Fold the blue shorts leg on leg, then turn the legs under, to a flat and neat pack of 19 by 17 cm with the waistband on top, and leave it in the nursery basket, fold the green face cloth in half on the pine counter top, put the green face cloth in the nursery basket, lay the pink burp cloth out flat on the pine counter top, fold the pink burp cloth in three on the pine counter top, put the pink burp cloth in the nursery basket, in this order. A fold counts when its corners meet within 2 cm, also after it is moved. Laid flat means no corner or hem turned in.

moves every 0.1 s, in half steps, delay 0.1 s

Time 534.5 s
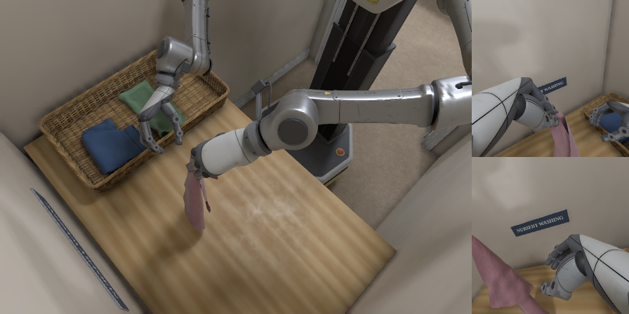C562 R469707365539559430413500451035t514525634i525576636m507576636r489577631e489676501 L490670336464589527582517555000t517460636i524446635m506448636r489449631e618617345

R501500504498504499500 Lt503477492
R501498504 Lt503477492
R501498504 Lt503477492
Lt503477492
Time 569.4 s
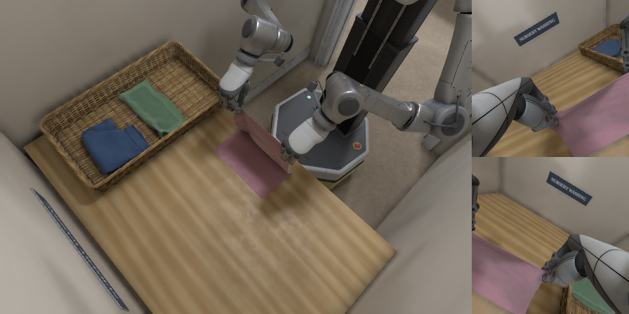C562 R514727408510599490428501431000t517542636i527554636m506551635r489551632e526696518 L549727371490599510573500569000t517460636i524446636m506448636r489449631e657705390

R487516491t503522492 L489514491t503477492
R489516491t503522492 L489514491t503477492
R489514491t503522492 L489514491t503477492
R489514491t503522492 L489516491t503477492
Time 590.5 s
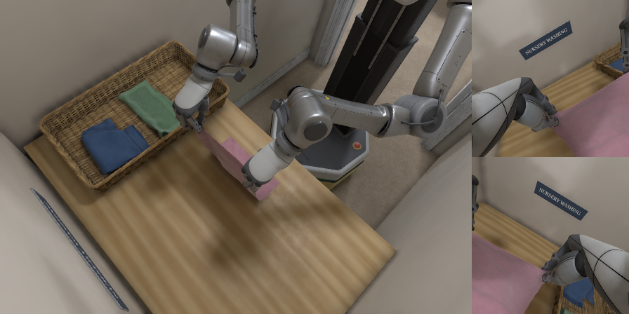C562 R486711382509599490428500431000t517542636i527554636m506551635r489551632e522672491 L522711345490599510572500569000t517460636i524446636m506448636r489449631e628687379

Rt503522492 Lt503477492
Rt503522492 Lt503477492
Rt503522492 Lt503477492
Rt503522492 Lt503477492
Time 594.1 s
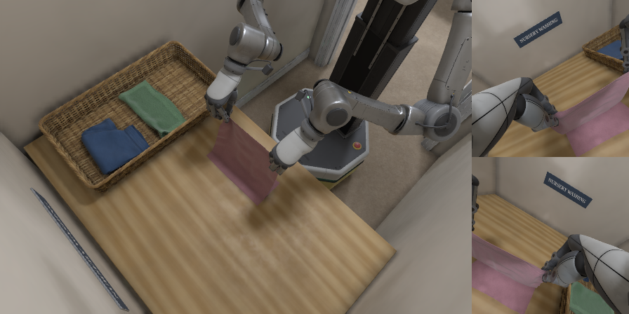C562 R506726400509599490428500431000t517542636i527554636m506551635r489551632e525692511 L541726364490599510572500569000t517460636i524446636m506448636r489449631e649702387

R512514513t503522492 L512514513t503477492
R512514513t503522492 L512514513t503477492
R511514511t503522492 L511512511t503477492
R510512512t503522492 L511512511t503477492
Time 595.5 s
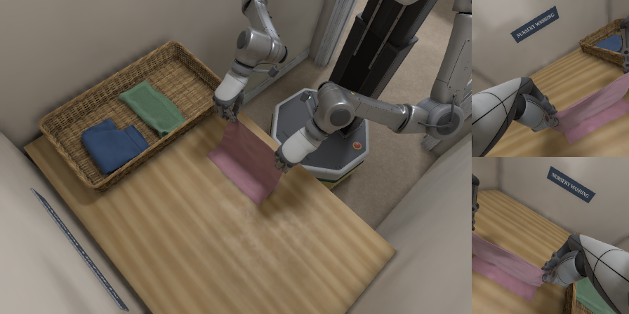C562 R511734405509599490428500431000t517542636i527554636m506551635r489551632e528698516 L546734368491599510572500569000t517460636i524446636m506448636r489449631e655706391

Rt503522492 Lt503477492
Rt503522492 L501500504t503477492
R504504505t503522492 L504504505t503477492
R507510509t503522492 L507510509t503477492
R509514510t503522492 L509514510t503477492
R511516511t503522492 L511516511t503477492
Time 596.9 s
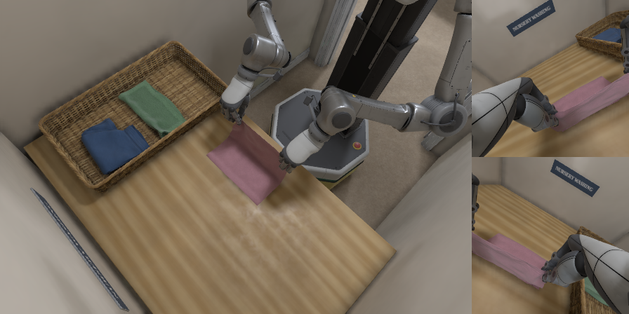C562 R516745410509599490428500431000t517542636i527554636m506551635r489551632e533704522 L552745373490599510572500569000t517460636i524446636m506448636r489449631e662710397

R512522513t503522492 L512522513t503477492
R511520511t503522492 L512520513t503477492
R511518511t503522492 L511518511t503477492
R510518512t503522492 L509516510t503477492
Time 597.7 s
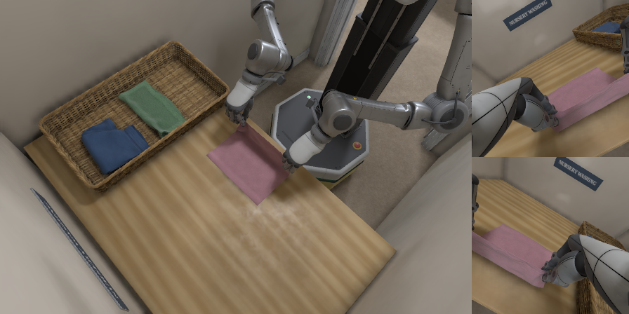C562 R520753414509599490428500431000t517542636i527554636m506551635r489551632e537708526 L556753377490599510572500569000t517460636i524446636m506448636r489449631e667713401

R489498491t503522492 L489498491t503477492
R487498489t503522492 L487498489t503477492
R487498489t503522492 L487498489t503477492
R487498489t503522492 L487498489t503477492
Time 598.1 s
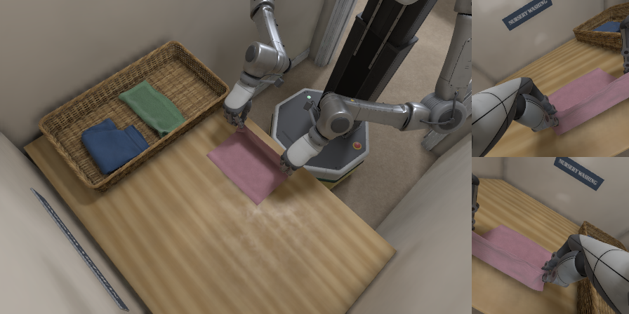C562 R518754412509599490428500431000t517542636i527554636m506551635r489551632e536707524 L553754375491599510572500569000t517460636i524446636m506448636r489449631e664713401

R485498490t503522492 L486496487t503477492
R484498488t503522492 L484498488t503477492
R484498488t503522492 L484498488t503477492
R484498488t503522492 L484500488t503477492
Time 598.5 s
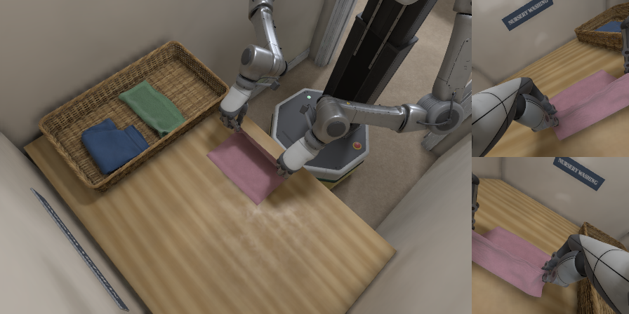C562 R515754409509599490428500431000t517542636i527554636m506551635r489551632e535705521 L550754372491599510572500569000t517460636i524446636m506448636r489449631e661712399

R484502488501500498500t503522492 L486500487502500499500t503477492
R486504487t503522492 L486504487t503477492
R486504487503500497500t503522492 L486506487503500497500t503477492
R487506489503500495500t503522492 L487506489503500495500t503477492
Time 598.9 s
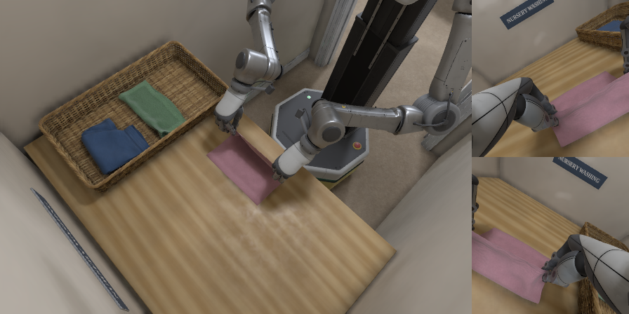C562 R511755406511599491428502431000t517542636i527554636m506551635r489551632e535703517 L547755369491599511572499569000t517460636i524446636m506448636r489449631e657711398

R487508491505500495500t503522492 L489506491505500495500t503477492
R490508493505500495500t503522492 L490508493505500495500t503477492
R492506494503500497500t503522492 L492506494503500495500t503477492
R495504495501500498500t503522492 L493504496503500497500t503477492
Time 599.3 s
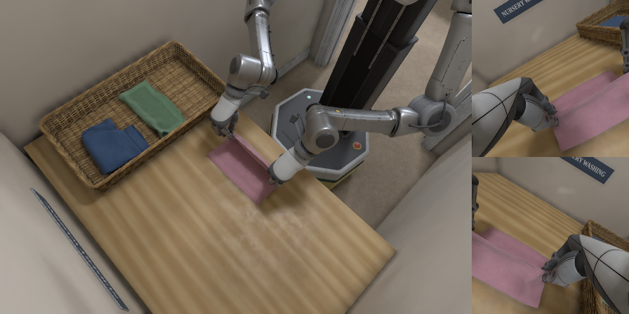C562 R509757403515599495428507431000t517542636i527554636m506551635r489551632e534700512 L544757367495599515572494569000t517460636i524446636m506448636r489449631e652709396

Rt503522492 Lt503477492
Rt503522492 Lt503477492
R501498504500500500500t503522492 Lt503477492
Rt503522492 L502498501t503477492
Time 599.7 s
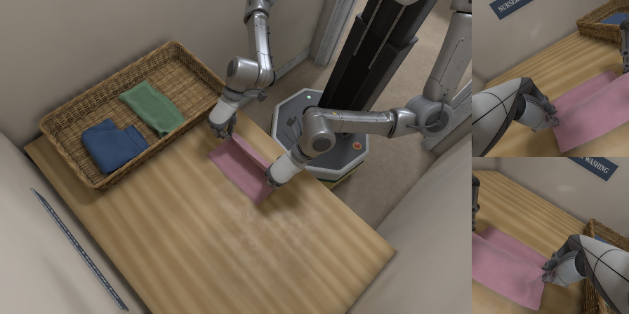C562 R508758402516599495428508431000t517542636i527554636m506551635r489551632e534700511 L543758366496599516572491569000t517460636i524446636m506448636r489449631e651709395

Rt503522492 Lt503477492
Rt503522492 Lt503477492
Rt503522492 L501498502t503477492
Rt503522492 L501500502t503477492
Rt503522492 Lt503477492
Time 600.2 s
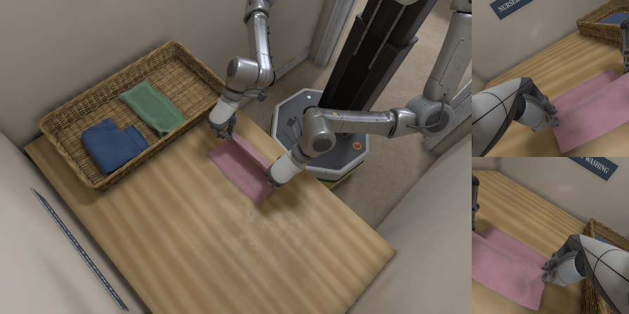C562 R508758402516599496428508431000t517542636i527554636m506551635r489551632e534700511 L543758366496599516572492569000t517460636i524446636m506448636r489449631e651709395

Rt503522492 L501498502t503477492
Rt503522492 Lt503477492
Rt503522492 Lt503477492
R498498501502500499500t503522492 L498498501499500498500t503477492
R495500497t503522492e494486485 L495498497t503477492
R492500494501500498500t503522492 L492500494501500498500t503477492
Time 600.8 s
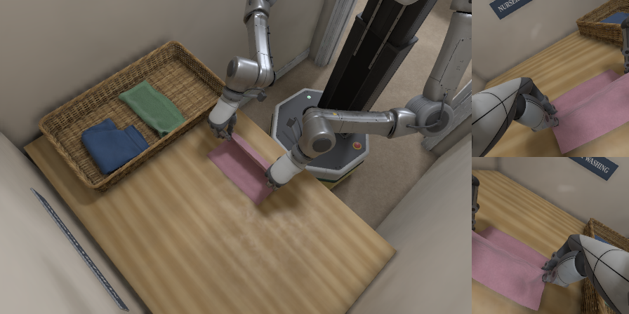C562 R508758402516599496428509431000t517542636i527554636m506551635r489551632e534699510 L543758365497599516572491569000t517460636i524446636m506448636r489449631e650708395

R490500493501500498500t503522492 L492500492t503477492
R490500493501500498500t503522492 L490500493503500497500t503477492
R490502493501500498500t503522492 L490502493t503477492
R490504493503500497500t503522492 L490504493503500497500t503477492
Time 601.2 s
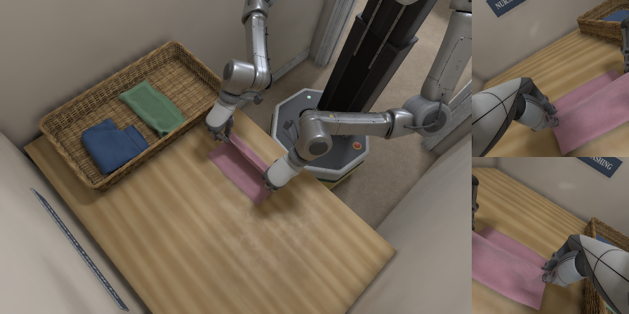C562 R506758401518598498428511431000t517542636i527554636m506551635r489551632e533697507 L541759363498598518572489568000t517460636i524446636m506448636r489449631e647707394

R490504493503500497500t503522492 L490506493t503477492
R490506494t503522492 L490506493501500498500t503477492
R492508492501500498500t503522492 L492508494501500498500t503477492
R492508494501500498500t503522492 L492508494501500498500t503477492
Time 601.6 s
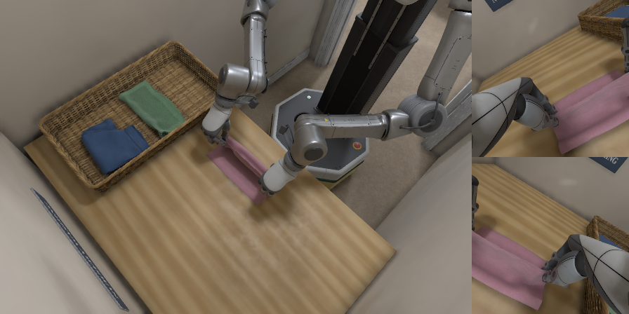C562 R503760398520598500428514432000t517542636i527554636m506551635r489551632e533694502 L539760361500598520572486568000t517460636i524446636m506448636r489449631e643706393

R493508496501500498500t503522492 L493508496501500498500t503477492
R493508498502500499500t503522492 L495508495501500498500t503477492
R495506497502500499500t503522492 L495506497t503477492
R500504500t503522492 Lt503477492
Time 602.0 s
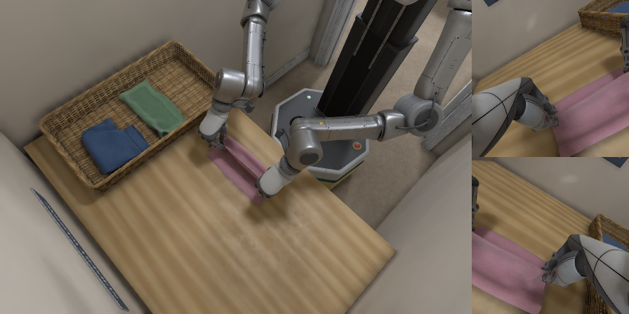C562 R502762397522598501429517432000t517542636i527554636m506551635r489551632e534692498 L537763360502598521572484568000t517460636i524446636m506448636r489449631e640704393

Rt503522492 L501500502500498500500t503477492
Rt503522492 Lt503477492
Rt503522492 L501498504500500500500t503477492
Rt503522492 Lt503477492
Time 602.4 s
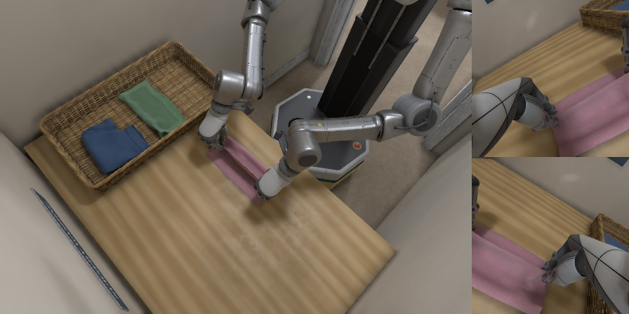C562 R502763396522598502429517432000t517542636i527554636m506551635r489551632e535692497 L537763359502598522571483568000t517460636i524446636m506448636r489449631e639704393

R502498506t503522492 L501498504t503477492
R504500507498500501500t503522492 L504500505498500501500t503477492
R507502509497500503500t503522492 L507502509497500503500t503477491e506502498
R509504510497500503500t503522492 L509502510t503477491
R508504508497500503500t503522492 L508502508497500503500t503477492
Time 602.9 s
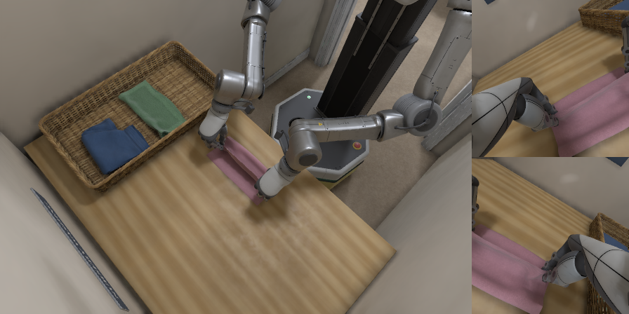C562 R502764397521598501429516432000t517542636i527554636m506551635r489551632e535693499 L538764360502598521571484568000t517460636i524446636m506448636r489449631e640705393

R505506505t503522492 L505506505t503477492
R501508504t503522492 L501510504t503477492
R501508502t503522492 L499510502t503477492
R499508502t503522492 L498508501t503477492
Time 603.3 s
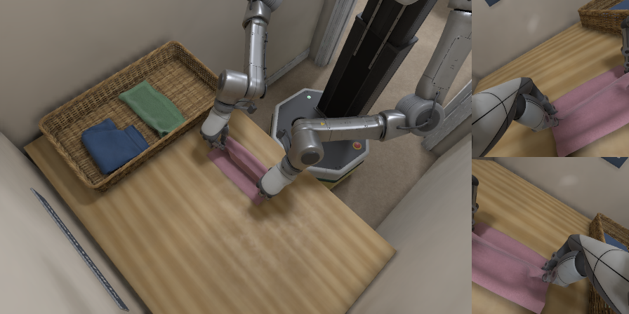C562 R503765398520598499428514432000t517542636i527554636m506551635r489551632e535695500 L539766361500598519572486569000t517460636i524446636m506448636r489449631e642706394

R498508501t503522492 L498506501502500499500t503477492
R498506501502500499500t503522492 L498506501t503477492
R498506499501500498500t503522492 L498506499501500498500t503477492
Rt503522492 L498504499t503477492
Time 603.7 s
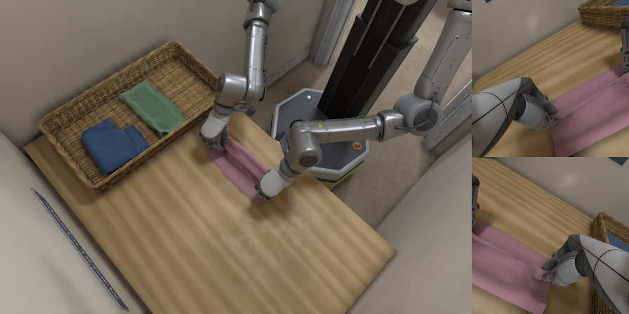C562 R502768397520598500429515432000t517542636i527554636m506551635r489551632e536694498 L538768360501598520571485568000t517460636i524446636m506448636r489449631e641706394

Rt503522492 Lt503477492
R501496504t503522492 Lt503477492
Rt503522492 Lt503477492
Rt503522492 Lt503477492
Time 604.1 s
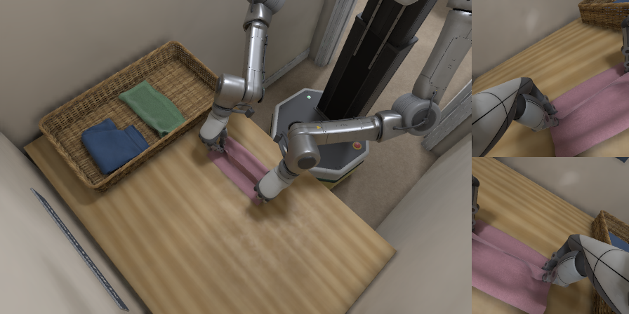C562 R502768397521598500429515432000t517542636i527554636m506551635r489551632e537694497 L538769360502598521571484568000t517460636i524446636m506448636r489449631e639705394

Rt503522492 Lt503477492
R501498502t503522492 Lt503477492
Rt503522492 L499496504t503477492
Rt503522492 Lt503477492
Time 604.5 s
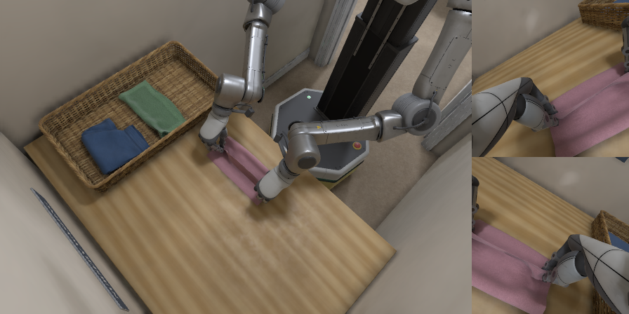C562 R502768397521598500429515432000t517542636i527554636m506551635r489551632e537694497 L538769360502598521571484568000t517460636i524446636m506448636r489449631e640705394

Rt503522492 Lt503477492
Rt503522492 Lt503477492
Rt503522492 Lt503477492
Rt503522492 Lt503477492
R499494502502500499500t503522492 L498494501502500499500t503477492
R498490499503500497500t503522492 L498490499501500498500t503477492
R495490497503500497500t503522492 L495490495503500497500t503477492
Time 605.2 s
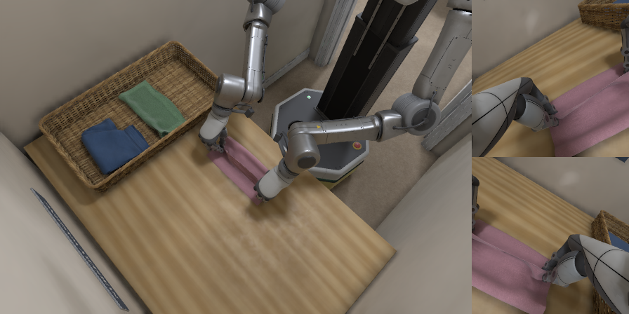C562 R502768397521598501429516432000t517542636i527554636m506551635r489551632e537693496 L537768360502598521571484568000t517460636i524446636m506448636r489449631e639705394

R493492498503500495500t503522492 L495492495505500495500t503477492
R493492496505500495500t503522492 L493492496505500495500t503477492
R493494496505500496500t503522492 L493494496503500495500t503477492
R495498497505500496500t503522492 L495496495503500495500t503477492
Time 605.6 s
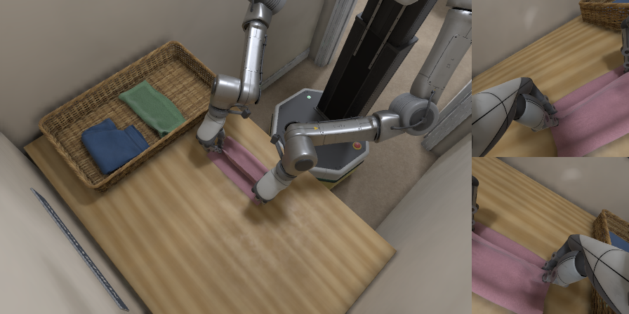C562 R500767395524597504429520432000t517542636i527554636m506551635r489551632e537689492 L536767359505597524571480568000t517460636i524446636m506448636r489449631e636703392

R495498497505500495500t503522492 L495498497505500495500t503477491
R496498499505500495500t503522492 L493500498t503477491
R500502500503500497500t503522492e519462449 L495502497503500497500t503477492
R502504501503500497500t503522492e528454443 L495502497503500497500t503477492
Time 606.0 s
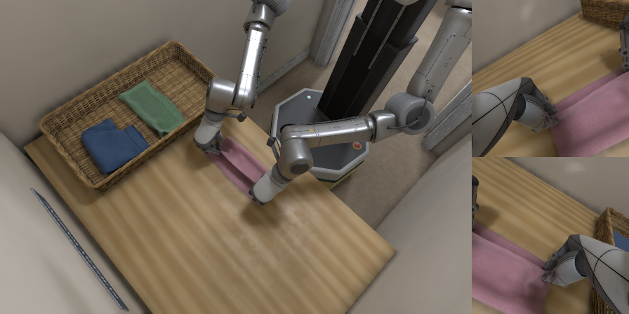C562 R499767394528596507430526433000t517542636i527554636m506551636r489551632e539684484 L535767357508596527570475567000t517460636i524446636m506448636r489449631e632701392

R497496503t503522492e532456441 L498500499501500498500t503477492
R497490503t503522492e523472463 Lt503477492
Rt503522492 L501498502t503477492
Rt503522492 L501496502500500500500t503477492
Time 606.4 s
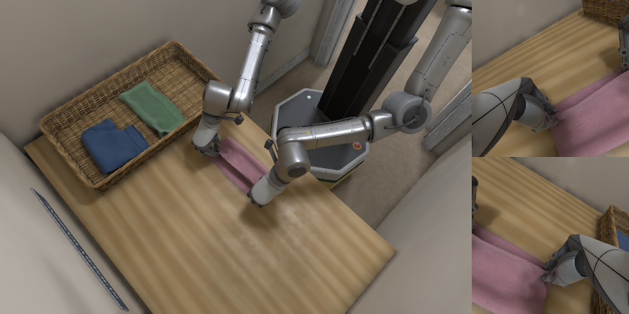C562 R498768393529595509431528433000t517542636i527554636m506551636r489551632e545676474 L534768357510595529570473567000t517460636i524446636m506448636r489449631e629700391

Rt503522492 Lt503477492
Rt503522492 Lt503477492
Rt503522492 Lt503477492
Rt503522492 Lt503477492
